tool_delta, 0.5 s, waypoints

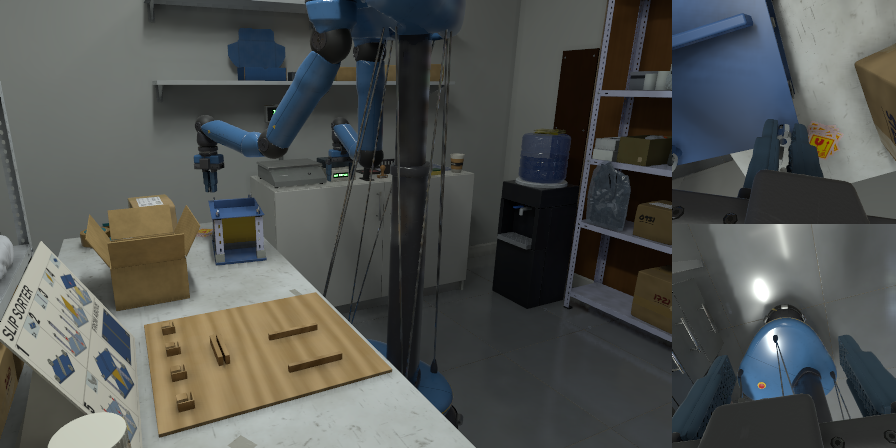R 19 386 2041, 0 100 0, 94 0 35, 94. L -453 356 1673, 0 100 -1, -99 1 15, 13. Base. Camera 573, 0 28 96, 100 0 0

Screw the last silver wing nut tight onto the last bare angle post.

R500499500 L490501502499499500487 B500501500
